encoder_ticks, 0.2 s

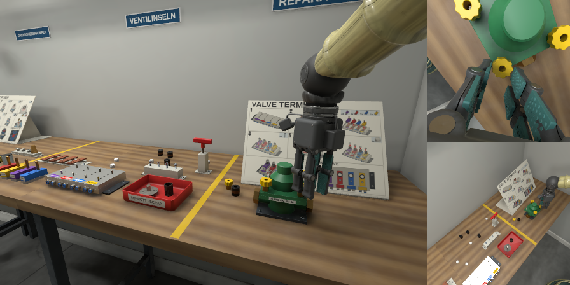R joints 145 23 28 92 -36 -68 -26, 782 -203 107, -1 1 -100, 82 -57 -1, 30. Torso joints 418. Base. Camera 308 -229 321, 84 48 -26, 49 -87 -1
3696,2309,2371,3095,1638,1278,1749,30,418,0,0,2048

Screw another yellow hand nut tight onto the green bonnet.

3694,2305,2372,3093,1640,1280,1752,19,418,0,0,2048
